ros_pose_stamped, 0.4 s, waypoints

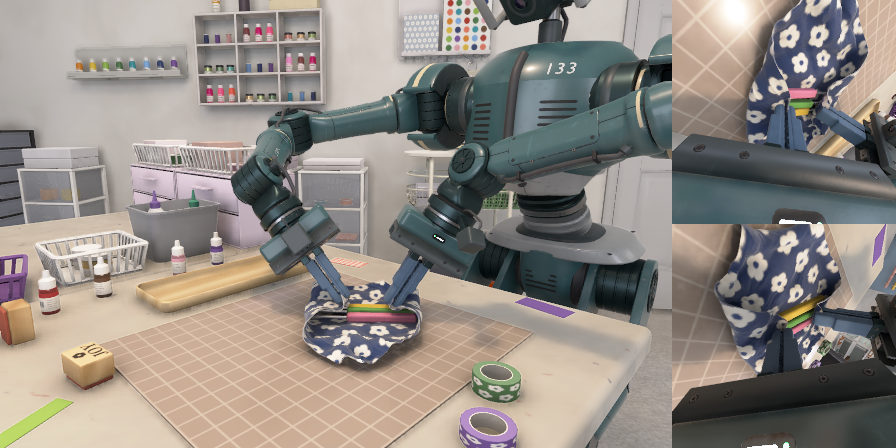R 464 -87 38, -23 62 -75, -67 46 58, 2. L 412 -25 37, 34 -38 -86, 58 -63 51, 2. Base. Camera 889 360 271, -67 -71 -21, -73 68 -1
right_pose: {position: {x: 0.4637, y: -0.0869, z: 0.0379}, orientation: {x: -0.383, y: 0.854, z: 0.351, w: 0.020}}
right_gripper: {position: 0.0022}
left_pose: {position: {x: 0.4123, y: -0.0254, z: 0.0367}, orientation: {x: 0.899, y: 0.349, z: 0.091, w: 0.247}}
left_gripper: {position: 0.0022}
base: {forward: 0.0000, left: 0.0000, turn_left: 0.000}

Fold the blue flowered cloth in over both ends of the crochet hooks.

right_pose: {position: {x: 0.4609, y: -0.0831, z: 0.0378}, orientation: {x: -0.383, y: 0.854, z: 0.352, w: 0.019}}
right_gripper: {position: 0.0030}
left_pose: {position: {x: 0.4171, y: -0.0305, z: 0.0364}, orientation: {x: 0.899, y: 0.349, z: 0.091, w: 0.247}}
left_gripper: {position: 0.0045}
base: {forward: -0.0001, left: -0.0002, turn_left: 0.000}
